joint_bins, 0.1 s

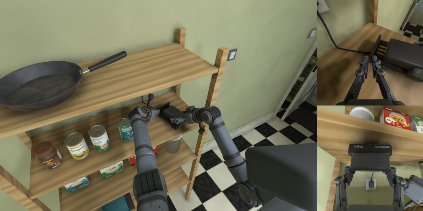R joints 20 4 104 14 -73 -11, 664 -194 52, 77 18 -62, -23 97 0, 73. L joints 59 -17 34 30 -53 130, 762 -105 49, 50 -64 -58, -79 -62 0, 9. Torso joints 885. Camera 115 210 709, 67 -35 -65, -46 -89 -1

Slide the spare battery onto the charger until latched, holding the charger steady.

132 127 123 127 130 127 133 128 128 128 128 128 128 17 128
